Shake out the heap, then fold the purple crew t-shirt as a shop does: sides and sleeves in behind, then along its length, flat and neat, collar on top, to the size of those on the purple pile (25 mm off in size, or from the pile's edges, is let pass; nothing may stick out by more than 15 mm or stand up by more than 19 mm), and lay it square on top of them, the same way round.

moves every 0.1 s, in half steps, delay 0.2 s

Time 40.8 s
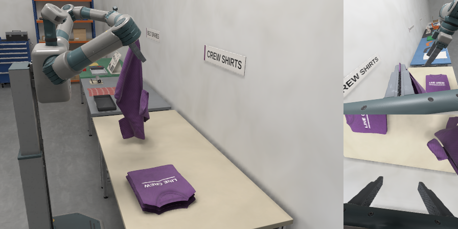C521 R458588696554582519467500595097e450542604 L444552759570523432428517432003e317531833

R499498400503500501500
R499510416508496507500
R497522437516494512500
R496534463522492520500
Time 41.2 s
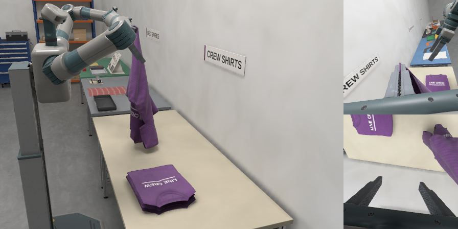C521 R459587682554582519467500594102e446545589 L444552759570523432428517432003e317531833

R494542481529490523500
R493548492530488525500
R494552497532488525500
R492552498532488525500e466580427
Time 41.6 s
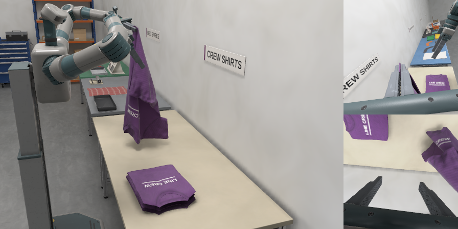C521 R458592675546584530464487592102e442557574 L444552759570523432428517432003e317531833

R492550498532488525500
R492548498532488525500
R492548498532488525500
R493548499532488525500
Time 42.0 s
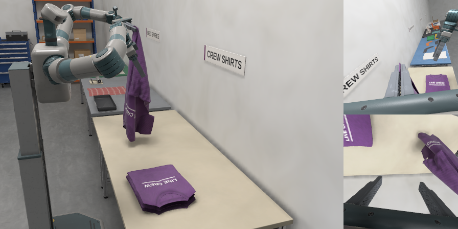C521 R458601674531582548461465585102e437570561 L444552759570523432428517432003e317531833

R493548499532488525500
R493546499531488524500
R492546498531488524500
R493544495531488524500
